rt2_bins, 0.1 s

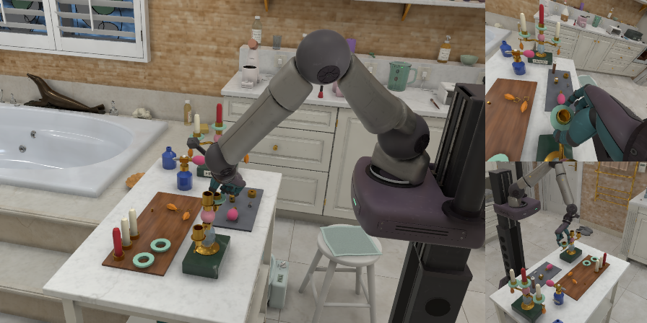R 517 -42 983, 34 -15 -93, -42 -91 -1, 36, tips 16 10 124, 15 78 125, 6 45 62, -10 42 56, -22 41 51. Base. Camera 311 981 1602, 12 -89 -44, -99 -15 4

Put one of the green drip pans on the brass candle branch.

0 128 128 127 128 128 128 200 128 128 128 128 128 128 128 128 128 128 128 128 128 128 128 128 128 128
